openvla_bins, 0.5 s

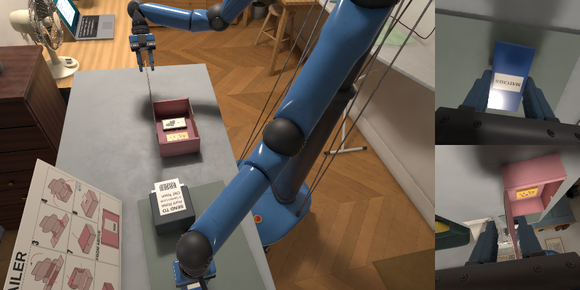R -279 -304 1081, 15 99 6, 97 -16 19, 33. L -62 359 725, -7 65 76, -96 16 -22, 49. Base. Camera 833, 7 -65 -76

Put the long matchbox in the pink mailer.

128 128 128 128 128 128 90 141 54 142 131 98 92 117 128 128 128
